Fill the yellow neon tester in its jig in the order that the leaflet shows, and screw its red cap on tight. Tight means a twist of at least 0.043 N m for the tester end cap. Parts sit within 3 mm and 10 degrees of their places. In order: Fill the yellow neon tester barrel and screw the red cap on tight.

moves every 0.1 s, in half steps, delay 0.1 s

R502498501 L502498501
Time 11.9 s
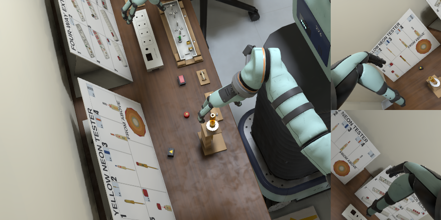C564 R464804467500600500406500465081t513490603i518589604m503590605e505767547 L511809396500600500594500535080t513510603i518411604m503410605e575778343

B499496503
B496486509
R503496505 B493473518
L502492515 B490461527
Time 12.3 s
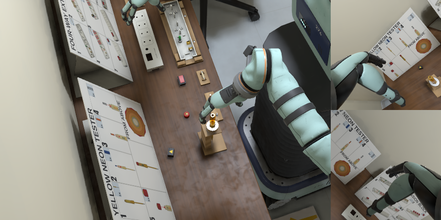C564 R464805466500600501407501464081t513490603i518589604m503590605e504767549 L512809397500600501593500537080t513510603i518411604m503410605e577778346

B487452533
B485445537
B485442540
B486443540
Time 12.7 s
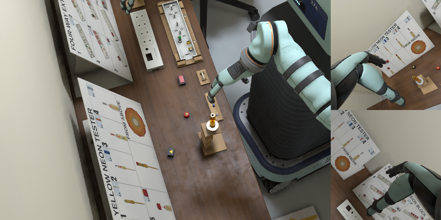C564 R462804477500600500411500454081t513490603i518589604m503590605e495767561 L518809413500600500589500546080t513510603i518411604m503410605e586778365

B487447536
B488455531
B491465524
B494477515
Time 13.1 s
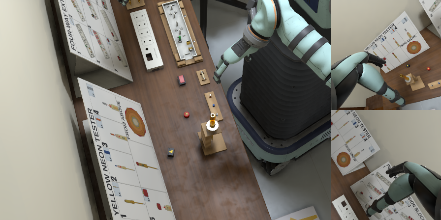C564 R459805485501600500416500445081t513490603i518589604m503590605e482767571 L520809427500600500583500555080t513510603i518411604m503410605e595778387

B497490507
hold
hold
hold
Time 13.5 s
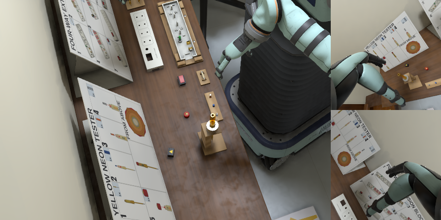C564 R459804485500600500418500443081t513490603i518589604m503590605e478767573 L522809428500600500582500557080t513510603i518411604m503410605e597778393

hold
hold
hold
hold
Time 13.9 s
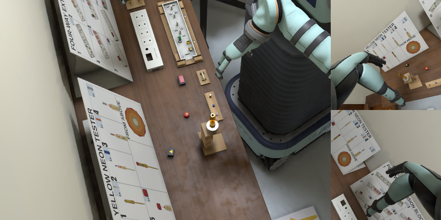C564 R459804486500600500418500443081t513490603i518589604m503590605e479767574 L521809429500600500582500557080t513510603i518411604m503410605e597778393

hold
hold
Li499500500m500506500
Li498500500m500528495
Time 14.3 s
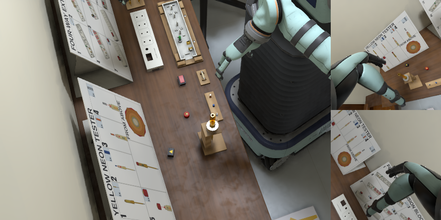C564 R459804485500600500418500443081t513490603i518589604m503590605e479767574 L522809428500600500582500557080t513510603i518411604m503411605e597778393

Li496500500m501547477
Li496500500m502543464
Lm503524467
Lm502508481
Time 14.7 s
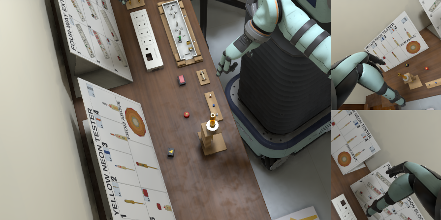C564 R459804485500600500418500443081t513490603i518589604m503590605e479767574 L522809429500600500582500557062t513510603i514411604m505460578e597778393

hold
Lm500501495
L501500502t500498501i500503501m500500496
L498518506496504499500t500492501i500509501
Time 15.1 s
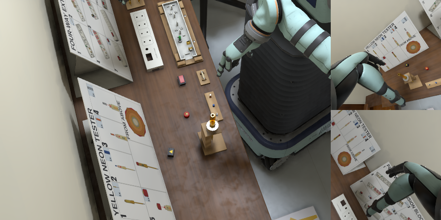C564 R459804485500600500418500443081t513490603i518589604m503590605e479767574 L522809428500600500582500557060t513510603i513412604m505464564e597778393

L495538511493508496500t500488501i500512501
L490556514490512493500t500488501i500510500
L487568517488514492500
L486578519486516492500t500495499i500506499
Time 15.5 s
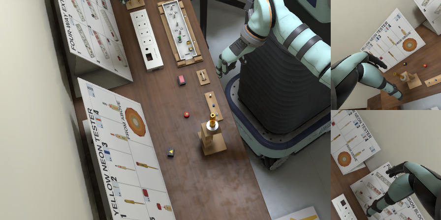C564 R459804485500600500418500443081t513490603i518589604m503590605e479767574 L520819430504600494586500551041t513498606i513426606m505463563e593781393

L486584521483518493500t500497498i500510499
L486586521483520493500t500493499i500511500
L486588521483518493500t500490500i500512500e450568507
L486590521483518495500t500489500i500512500e454570510
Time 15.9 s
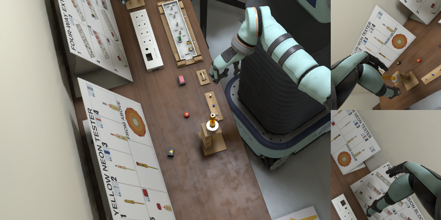C564 R459804485500600500418500443081t513490603i518589604m503590605e479767574 L516838434508598481592500539029t513492605i513436605m505463563e583791393

L486590521483518495500t500489500i500505500e456568515
L486588521483518495500t500490500i500505500
L488588521483518495500t500498500i500502500
L489582518484516498500t500491497i501514496m500500499
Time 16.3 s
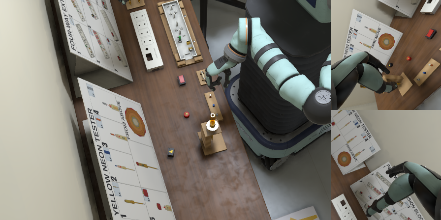C564 R459804485500600500418500443081t513490603i518589604m503590605e479767574 L512858438509594467597500526013t513479605i513445606m505463563e573806396

L491576516486514498500t500498500i500502500m499500500
L492566512490512499500t500495499i500504499
L495554509492510500500t501484495i502512495m500500498
L498540506t500499501i500496501m501500500
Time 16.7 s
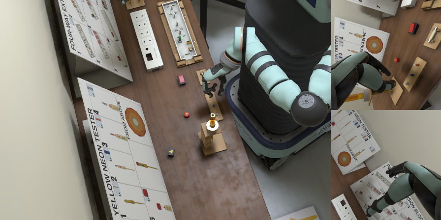C564 R459804486500600500418500443081t513490603i518589604m503590605e479767574 L510875441507590457599500516005t513475604i513451604m505463562e568818400

L501528504498502501500t500494499i500503499m500500499
L501512502t499507502i498490503m500500501
hold
L502498501
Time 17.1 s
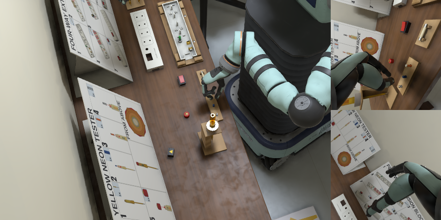C564 R459804485500600500418500443081t513490603i518589604m503590605e479767574 L509880442506589455599500514001t513471603i513452604m505463562e567823402

Lt500502501
Li500499500
hold
L504494501
hold
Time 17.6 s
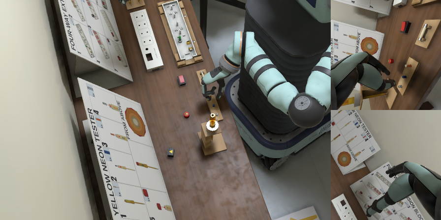C564 R459804485500600500418500443081t513490603i518589604m503590605e479767574 L510880442506589455599500514006t512474605i513447605m505463562e568823402

hold
L502496501
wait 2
L501508496
L502522494
